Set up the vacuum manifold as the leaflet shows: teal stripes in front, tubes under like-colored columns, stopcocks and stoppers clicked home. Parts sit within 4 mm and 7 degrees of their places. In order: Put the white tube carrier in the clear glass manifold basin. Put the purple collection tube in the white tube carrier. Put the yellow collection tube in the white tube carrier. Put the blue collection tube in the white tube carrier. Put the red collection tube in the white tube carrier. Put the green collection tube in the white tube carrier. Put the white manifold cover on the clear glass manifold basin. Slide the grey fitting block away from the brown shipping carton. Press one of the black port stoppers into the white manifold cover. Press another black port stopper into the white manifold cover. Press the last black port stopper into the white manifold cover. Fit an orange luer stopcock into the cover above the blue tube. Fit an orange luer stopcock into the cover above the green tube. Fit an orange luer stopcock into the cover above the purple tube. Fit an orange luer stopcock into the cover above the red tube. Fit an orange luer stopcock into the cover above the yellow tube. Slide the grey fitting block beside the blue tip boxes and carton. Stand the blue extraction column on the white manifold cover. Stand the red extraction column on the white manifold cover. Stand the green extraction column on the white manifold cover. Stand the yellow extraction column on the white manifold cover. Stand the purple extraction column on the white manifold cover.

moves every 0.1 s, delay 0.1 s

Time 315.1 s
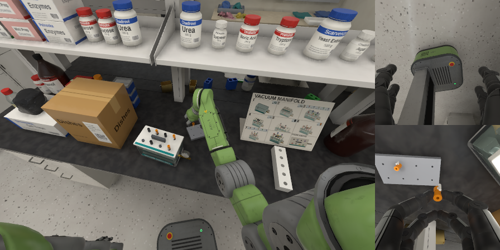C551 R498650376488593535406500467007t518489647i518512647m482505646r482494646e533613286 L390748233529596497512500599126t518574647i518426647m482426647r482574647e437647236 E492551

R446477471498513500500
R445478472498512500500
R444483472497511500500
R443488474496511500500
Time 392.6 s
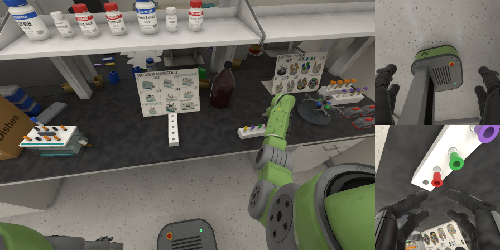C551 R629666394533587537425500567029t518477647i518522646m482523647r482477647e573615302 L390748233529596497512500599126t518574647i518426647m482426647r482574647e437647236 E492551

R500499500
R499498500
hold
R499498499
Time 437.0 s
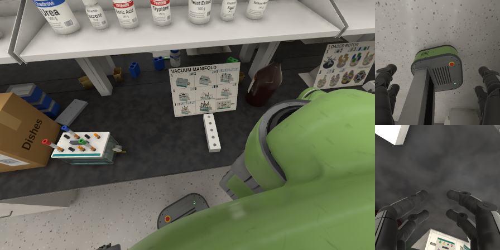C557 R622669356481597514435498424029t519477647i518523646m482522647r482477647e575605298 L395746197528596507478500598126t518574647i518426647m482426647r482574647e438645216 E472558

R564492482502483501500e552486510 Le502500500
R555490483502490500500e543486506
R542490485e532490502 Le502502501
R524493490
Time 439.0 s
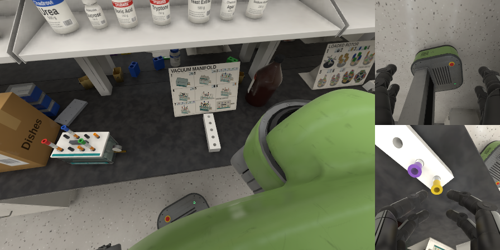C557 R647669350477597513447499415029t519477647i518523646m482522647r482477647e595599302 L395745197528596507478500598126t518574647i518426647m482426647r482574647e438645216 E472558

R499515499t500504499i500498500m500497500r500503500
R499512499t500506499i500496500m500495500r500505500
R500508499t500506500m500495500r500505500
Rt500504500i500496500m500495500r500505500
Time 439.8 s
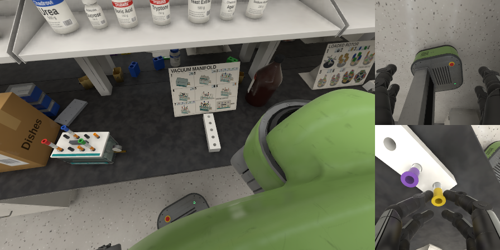C557 R647675350478597513447500415013t519488647i518517647m482513647r482487647e596601302 L395745197528596507478500598126t518574647i518426647m482426647r482574647e438645216 E472558

Rt500499500i500501500m500495500r500505500
Rm500495500r500505500
Rm500494500r500505500
Rt500504499i500496499m500497499r500503499
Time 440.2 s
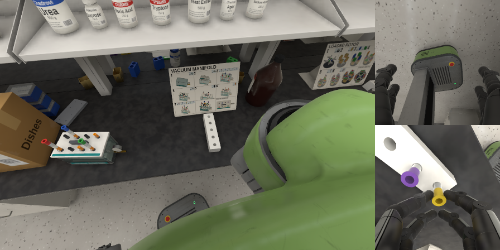C557 R647675350478597513447500415015t519487647i518517647m482507647r482492647e596601302 L395745197528596507478500598126t518574647i518426647m482426647r482574647e438645216 E472558

Rt500508497i500489497m500492496r500508496
R499496499t500512495i500483494m500486492r500514492
R499491499t500512495i500482493m500485492r500515492
R499485499
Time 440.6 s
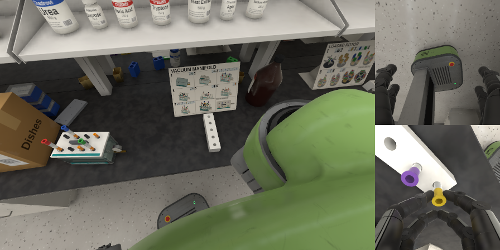C557 R647673350478597514447500415010t519489646i518515646m482505646r482494646e595601302 L395745197528596507478500598126t518574647i518426647m482426647r482574647e438645216 E472558

R499480499i500484493
R499477499
R499477499
R499485499500500500500
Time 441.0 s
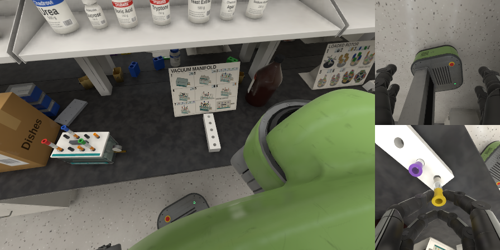C557 R647665350478597514447500415010t519489646i518515646m482505646r482494646e595599302 L395745197528596507478500598126t518574647i518426647m482426647r482574647e438645217 E472558

hold
hold
hold
hold
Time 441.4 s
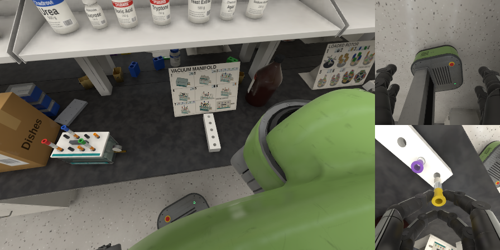C557 R647664350478597514447500415010t519489646i518515646m482505646r482494646e595598301 L395745197528596507478500598126t518574647i518426647m482426647r482574647e438645216 E472558

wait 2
R498498499
hold
R499499499
hold
R497499499
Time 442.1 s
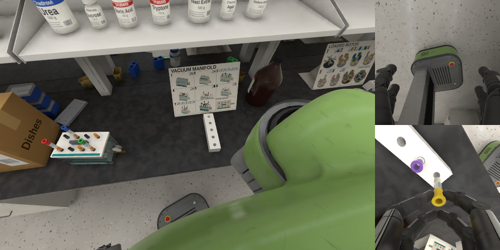C557 R647663350478597514447500415010t519489646i518515646m482505646r482494646e595598301 L395745197528596507478500598126t518574647i518426647m482426647r482574647e438645216 E472558

R483496500
R466492503
R448491506
R437491510
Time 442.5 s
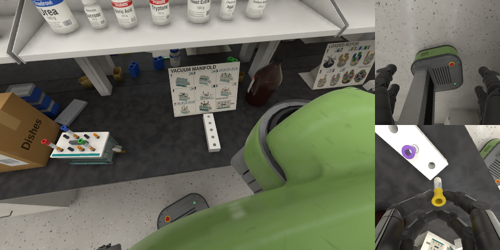C557 R634661351479597514447501415010t519489646i518515646m482505646r482494646e584603299 L395745197528596507478500598126t518574647i518426647m482426647r482574647e438645216 E472558

R432493512
R432493513
R433494513
R433494512
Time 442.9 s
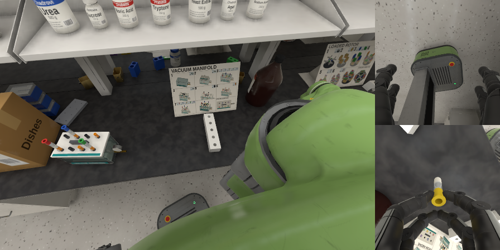C557 R607658357479597514447501415010t519489646i518515646m482505646r482494646e566610295 L395745197528596507478500598126t518574647i518426647m482426647r482574647e439645217 E472558

R432494511
R432494510499499502500
R432493509
R431493508
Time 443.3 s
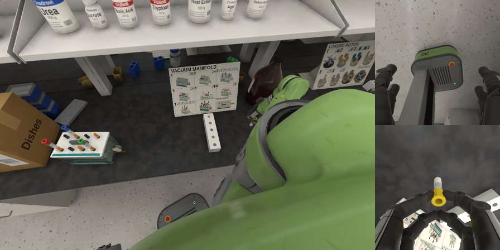C557 R579656362479597513448500415010t519489646i518515646m482505646r482494646e553614290 L395745197528596507478500598126t518574647i518426647m482426647r482574647e439645217 E472558

R431493506
R432492505
R432492504
R432492504500499501500
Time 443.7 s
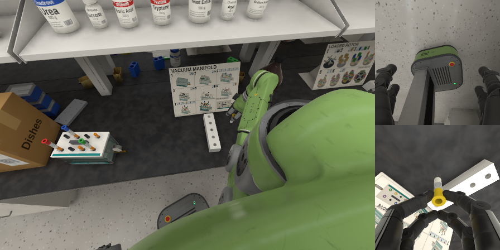C557 R551653364479597513448500415010t519489646i518515646m482505646r482494646e544616286 L396746197528596507478500598126t518574647i518426647m482426647r482574647e439645217 E472558

R432492502
R432491501500499502500e486501498
R432490499
R432490498
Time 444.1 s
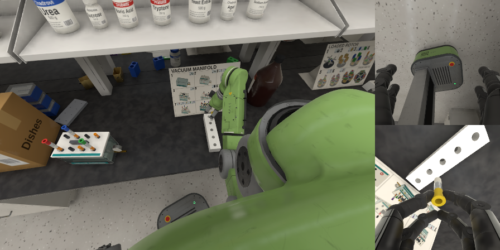C557 R523649365478597513449500414010t519489646i518515646m482505646r482494646e538617286 L396746197528596507478500598126t518574647i518426647m482426647r482574647e439645216 E472558

R432490496
R432490495
R432489494500499501500
R433489493
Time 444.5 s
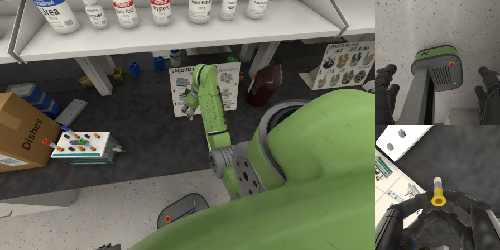C557 R495645363478597512449500414010t519489646i518515646m482505646r482494646e531618289 L396746197528596507478500598126t518574647i518426647m482426647r482574647e439645217 E472558

R433488491
R433488489
R433487487500499502500
R434488486
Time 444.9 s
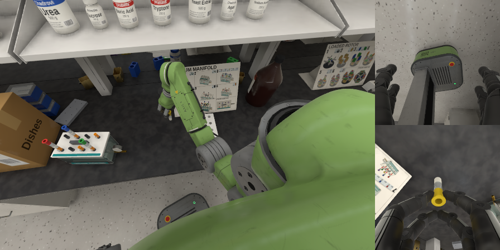C557 R467641359478597512449499414010t519489646i518515646m482505646r482494646e519615295 L396746197528596507478500598126t518574647i518426647m482426647r482574647e439645216 E472558

R434488484
R435487483
R435487481
R436487479e463483503
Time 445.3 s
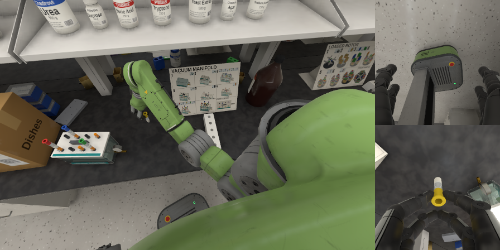C557 R440636353478597512450499414010t519489646i518515646m482505646r482494646e504611298 L396746197528596507478500598126t518574647i518426647m482426647r482574647e439645216 E472558

R437487477
R437487476501499502500
R438489474
R439489471
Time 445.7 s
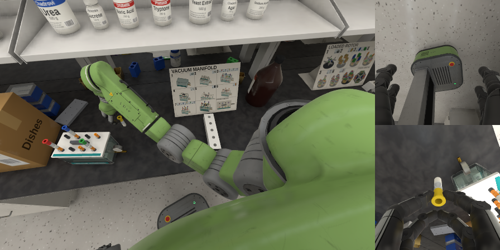C557 R414632343477597512450499413010t519489646i518515646m482505646r482494646e488603298 L396746197529596507478500598126t518574647i518426647m482426647r482574647e439645216 E472558

R440489469
R441490466
R443493464
R447496462500499502500
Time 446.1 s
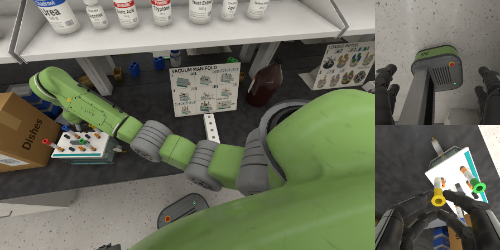C557 R389629330478597512450499413010t519489646i518515646m482505646r482494646e472592294 L396746197529596507478500598126t518574647i518426647m482426647r482574647e440645216 E472558

R457500464
R468503469
R483503481
R495500492
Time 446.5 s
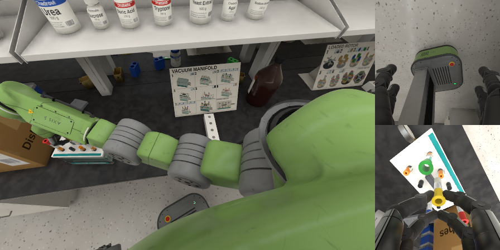C557 R375630318477597512451499413010t519489646i518515646m482505646r482494646e463583290 L397746197529596507478500598126t518574647i518426647m482426647r482574647e440645217 E472558

hold
hold
hold
hold
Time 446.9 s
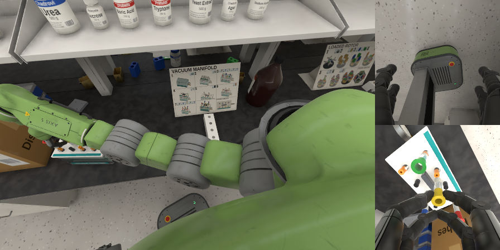C557 R374630318476596512451498413010t519489646i518515646m482505646r482494646e463584289 L396746197528596507478500598126t518574647i518426647m482426647r482574647e440645216 E472558

R502499499
R503499499
R504499500
hold
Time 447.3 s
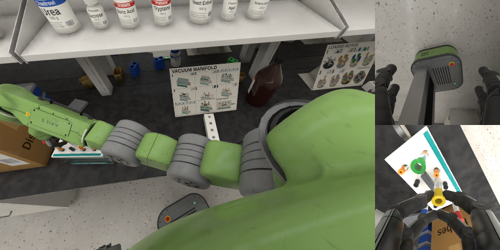C557 R375630318476596512451498413010t519489646i518515646m482505646r482494646e463584289 L396746197529596507478500598126t518574647i518426647m482426647r482574647e440645217 E472558

hold
hold
R502502499
R502505499
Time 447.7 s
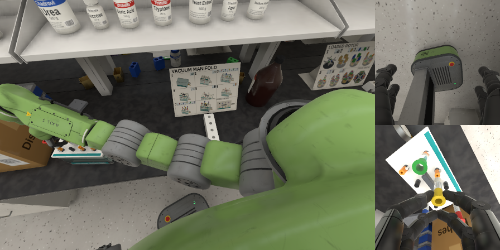C557 R375630318476596512451498413010t519489646i518515646m482505646r482494646e463584289 L396746197529596507478500598126t518574647i518426647m482426647r482574647e440645217 E472558

R503505499
R502501499501500500500
R502499500
hold
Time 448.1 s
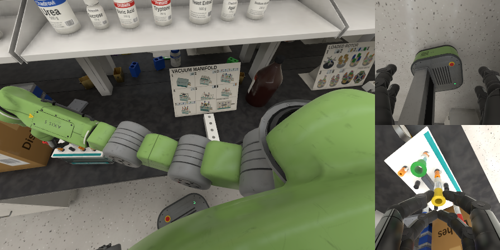C557 R375632318476596513451499413010t519489646i518515646m482505646r482494646e463585289 L396746197529596507478500598126t518574647i518426647m482426647r482574647e440645217 E472558

hold
hold
R503499499
hold
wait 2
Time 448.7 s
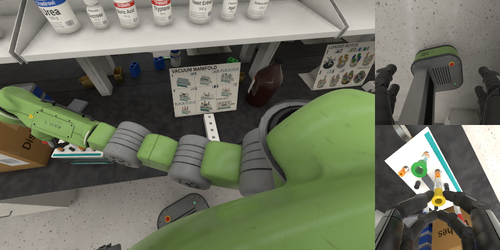C557 R375632318476596513451499413010t519489646i518515646m482505646r482494646e463586289 L396746197529596507478500598126t518574647i518426647m482426647r482574647e440645217 E472558

R502500499
R502501500500501500500
R502502500
R502502499
R502503499
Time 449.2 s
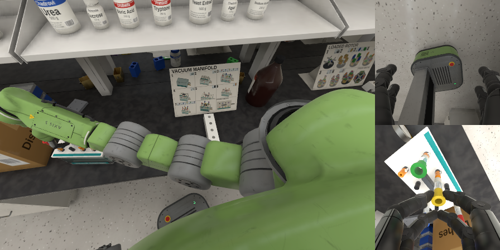C557 R375633318476596513450499413010t519489646i518515646m482505646r482494646e463586289 L396746197529596507478500598126t518574647i518426647m482426647r482574647e440645217 E472558

R502504499
R502505499
R502506499
hold
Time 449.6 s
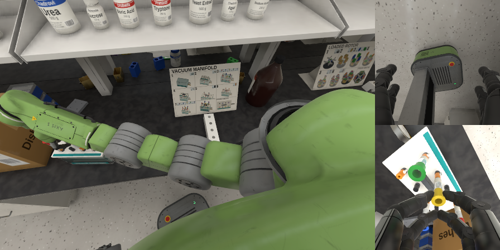C557 R375635318476596513450499413010t519489646i518515646m482505646r482494646e464587289 L396746197529596507478500598126t518574647i518426647m482426647r482574647e440645217 E472558

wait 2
Rt500509496i500488496m500489495r500511495
Rt500503499i500496499m500496499r500504499
Rt500499500i500501500m500501500r500499500
Rt500499500i500501500m500501500r500499500
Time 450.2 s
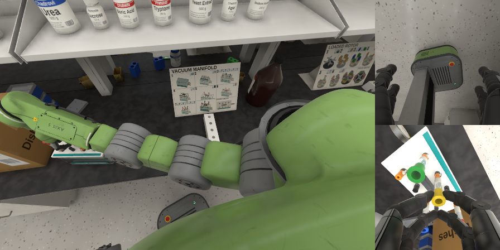C557 R375635318476596513450499413013t519488647i518516646m482507646r482493646e464587289 L396746197529596507478500598126t518574647i518426647m482426647r482574647e440645217 E472558

Rt500498500i500501500m500502500r500498500
Rt500498500i500502500m500502500r500498500
Rt500494500i500506500m500507500r500493500
R502499500t500491500i500510500m500514500r500487500
Ri500507500r500488500
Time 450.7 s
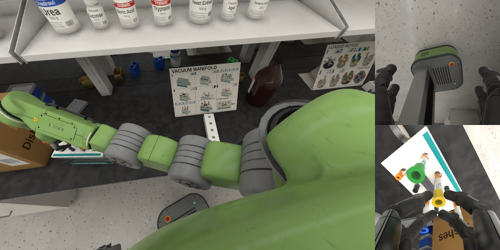C557 R375636318476596513450499413021t519483647i518520647m482511646r482489646e464587289 L396746197529596507478500598126t518574647i518426647m482426647r482574647e440645217 E472558

Ri500502500
Ri500498500r500496500
Rm500502500
hold
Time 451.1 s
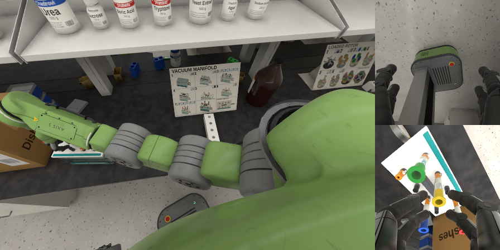C557 R375636318476596513450499413030t519477647i518523647m482522646r482478646e464587289 L396746197529596507478500598126t518574647i518426647m482426647r482574647e440645217 E472558

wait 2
R502497499
R502494499
R502489499
R502484499
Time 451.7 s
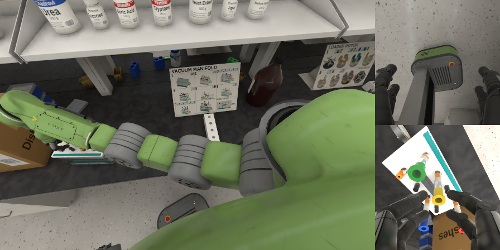C557 R375633318476596513450499413030t519477647i518523647m482523646r482478646e464586289 L396746197529596507478500598126t518574647i518426647m482426647r482574647e440645217 E472558

R502480499
R502479500
R502485500
hold
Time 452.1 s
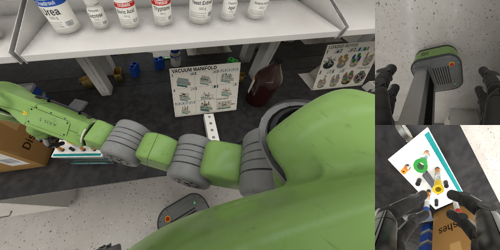C557 R375626318476596513450499413030t519477647i518523647m482523646r482478646e463583289 L396746197529596507478500598126t518574647i518426647m482426647r482574647e440645217 E472558

hold
R502499499
R504497501r500499500
R515492508
R529488518
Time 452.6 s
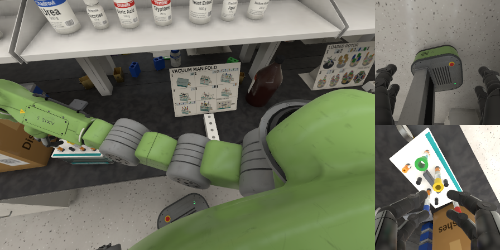C557 R377625319476596513450499413030t519477647i518523647m482523646r482477646e464584290 L396746197529596507478500598126t518574647i518426647m482426647r482574647e440645217 E472558

R545489526
R557492530e533521512
R564497530
R565500529
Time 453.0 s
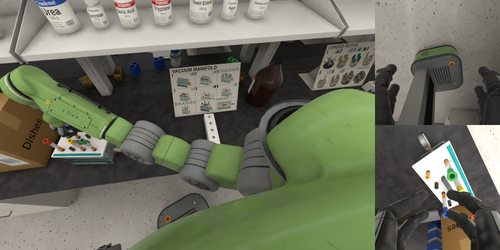C557 R394622329475596513451499413030t519477647i518523647m482523646r482477646e478594294 L396746197529596507478500598126t518574647i518426647m482426647r482574647e440645217 E472558

R565503528
R565504526500500498500
R566506525
R567507524
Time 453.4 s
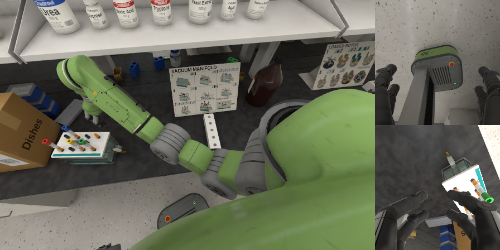C557 R420623340475596513451499413030t519477647i518523647m482523646r482477646e495602296 L396746197529596507478500598126t518574647i518426647m482426647r482574647e439645216 E472558

R567507524
R567507523
R568508522
R568509521
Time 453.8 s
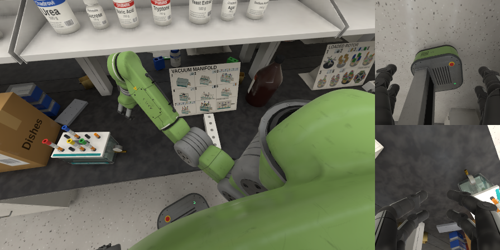C557 R447626350475596513451499413030t519477647i518523647m482523646r482477646e511607295 L396746197529596507478500598126t518574647i518426647m482426647r482574647e439645216 E472558

R567509520
R568510519
R568510518e529500491
R569510517e526500492
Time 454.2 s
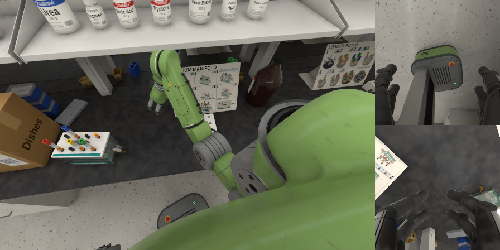C557 R478630359475596513451499413030t519477647i518523647m482523646r482477646e525609292 L396746197529596507478500598126t518574647i518426647m482426647r482574647e439645216 E472558

R569510516e523503495
R569510515e520504498
R569511514
R569511514
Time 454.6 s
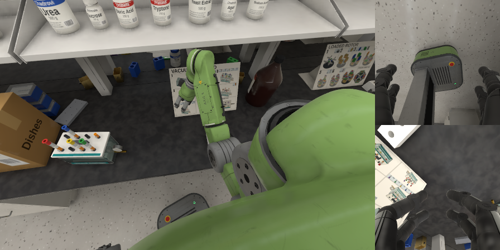C557 R502634365475596513451499413030t519477647i518523647m482523646r482477646e534610291 L396746197528596507478500598126t518574647i518426647m482426647r482574647e439645217 E472558

R569511513
R570511511e517500505
R570511510e518500507
R570511509e519499509
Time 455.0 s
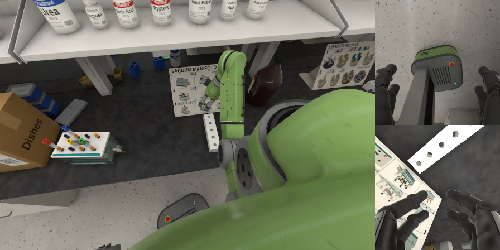C557 R530638370475596513451499413030t519477647i518523647m482523646r482477646e541610293 L396746197528596507478500598126t518574647i518426647m482426647r482574647e439645216 E472558

R570511508
R571512506
R570512505500503499500
R570511503501507499500
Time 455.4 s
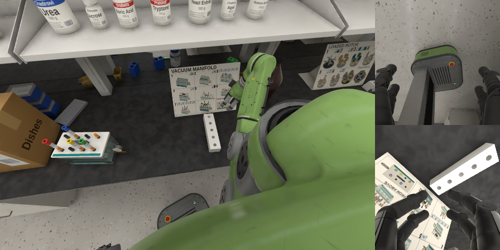C557 R559643373475596513450499413030t519477647i518523647m482523646r482477646e551608298 L396746197528596507478500598126t518574647i518426647m482426647r482574647e439645216 E472558

R570511501501511498500
R570512500500513498500
R570512498500516498500e528498508
R570512496500518499500e530500506
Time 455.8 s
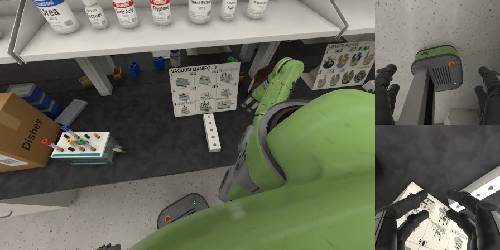C557 R587648374478596516438499422030t519477647i518523647m482523646r482477646e562608302 L395746197528596507478500598126t518574647i518426647m482426647r482574647e439645216 E472558

R569512494501520499500 Le500500500
R569512492501521499500
R568511489500523498500
R567513486500524498500
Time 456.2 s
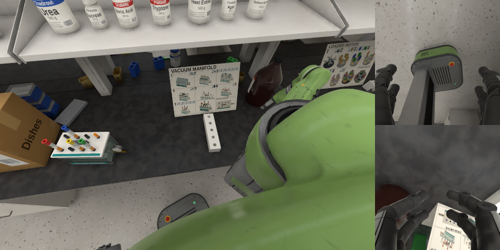C557 R615653372483596521418499442030t519477647i518523647m482523646r482477646e575608304 L395746197528596507478500598126t518574647i518426647m482426647r482574647e438645216 E472558

R566513483500524498500
R566514479500523499500
R564515475501522499500
R560514472501519498500
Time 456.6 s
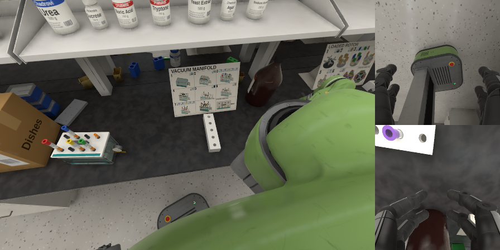C557 R643659365491597524404498472030t519477647i518523647m482523646r482477646e588605303 L395746197528596507478500598126t518574647i518426647m482426647r482574647e438645216 E472558

R550513472500512498500
R538510474
R521506484
R507502493
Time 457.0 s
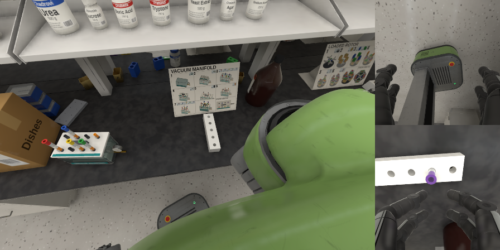C557 R661665354495597525401499485030t519477647i518523647m482523646r482477646e597602300 L395746197528596507478500598126t518574647i518426647m482426647r482574647e438645216 E472558

hold
hold
hold
hold
